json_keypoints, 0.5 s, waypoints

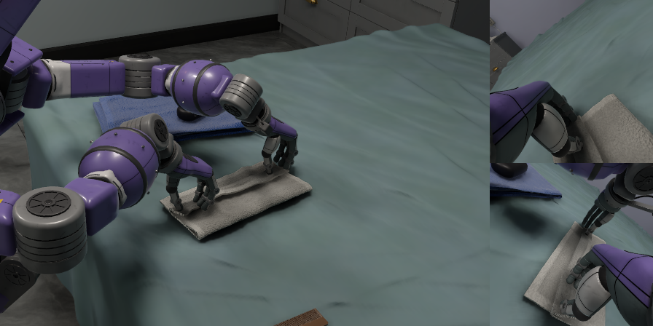R 538 217 26, 0 -1 -100, 61 79 -1, 28, tips 15 25 124, 21 69 125, 4 67 125, -13 67 122. L 682 408 27, -1 0 -100, -61 -79 1, 27, tips 15 -25 124, 21 -67 126, 4 -66 125, -13 -66 122. Camera 875 -737 767, -19 82 -54, 97 26 5
{"right": {"points": [538.2, 217.7, 146.0, 523.0, 197.6, 26.2, 552.5, 235.7, 25.7], "thumb": [15.4, 25.0, 123.9], "index": [20.6, 68.9, 125.0], "middle": [4.3, 67.4, 124.7], "ring": [-13.2, 66.5, 121.7]}, "left": {"points": [682.5, 408.3, 147.3, 667.6, 389.3, 27.4, 696.2, 426.3, 27.1], "thumb": [14.9, -24.7, 124.3], "index": [21.0, -67.0, 125.8], "middle": [4.2, -65.8, 124.6], "ring": [-13.0, -65.8, 121.7]}}

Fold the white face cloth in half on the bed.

{"right": {"points": [508.1, 234.9, 146.1, 494.0, 216.4, 26.3, 521.2, 251.2, 25.9], "thumb": [16.2, 36.1, 122.2], "index": [20.6, 70.7, 125.2], "middle": [4.1, 69.0, 124.5], "ring": [-12.6, 68.5, 121.7]}, "left": {"points": [656.7, 432.8, 146.9, 640.1, 412.0, 27.0, 672.9, 453.5, 26.9], "thumb": [14.7, -22.8, 124.5], "index": [21.1, -70.0, 125.1], "middle": [4.2, -70.3, 124.9], "ring": [-12.3, -70.5, 122.0]}}
